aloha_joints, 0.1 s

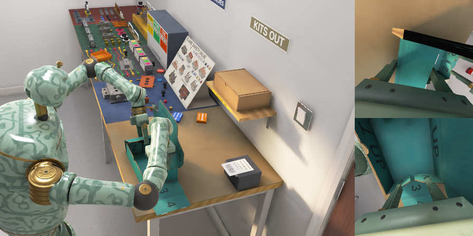R joints 97 27 -72 96 134 -134 24, 529 -110 929, 0 0 -100, 100 6 0, 63. L joints 120 42 -106 106 132 -68 79, 516 99 930, 3 -45 -89, 5 -89 45, 84. Torso joints 212. Base. Camera 189 -1134 1907, 30 77 -56, 94 -34 4
[2.101, 0.731, -1.857, 1.848, 2.304, -1.186, 1.370, 0.76, 1.688, 0.465, -1.250, 1.679, 2.344, -2.332, 0.416, 0.57, 0.212, 0.000, 0.000, 0.000]

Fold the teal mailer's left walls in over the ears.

[2.019, 0.808, -1.781, 1.865, 2.325, -1.089, 1.253, 0.76, 1.666, 0.466, -1.250, 1.681, 2.324, -2.327, 0.408, 0.58, 0.211, 0.000, 0.000, 0.000]
